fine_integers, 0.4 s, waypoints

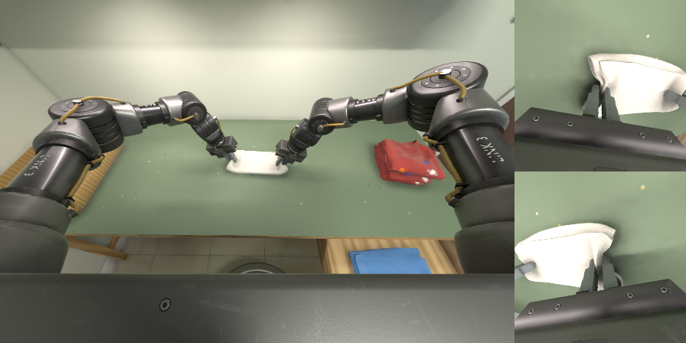R 578 -97 802, 12 33 -94, -6 -94 -34, 10. L 598 106 803, 5 -35 -93, -12 -93 34, 7. Base. Head 0 54. Camera 121 0 1381, 58 0 -81, 0 -100 0
57818,-9706,80150,-27911,1171,-1473,999,59791,10585,80252,27791,-1511,1009,714,0,0,0,12,9509

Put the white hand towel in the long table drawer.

57953,-9521,83560,-27930,1132,-1441,515,59906,10390,83421,27801,-1518,1004,534,4,0,2,27,9499
